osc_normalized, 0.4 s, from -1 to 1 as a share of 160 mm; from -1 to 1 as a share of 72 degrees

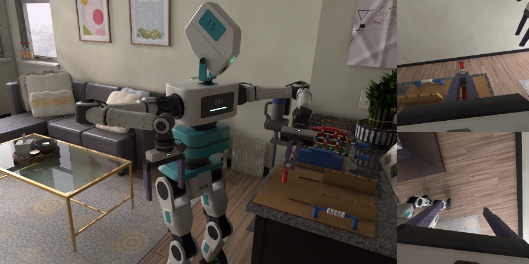R 287 -389 78, 0 0 -100, 0 -100 0, 128. L 533 13 154, 31 -75 -58, -92 -38 0, 15. Base. Camera 1098 -936 655, -71 62 -34, 65 76 2

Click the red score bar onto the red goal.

[0.000, 0.000, 0.000, 0.000, 0.000, 0.000, -1.00, -0.142, 0.543, 0.083, -0.002, 0.006, 0.146, 1.00, 0.000, 0.000, 0.000]
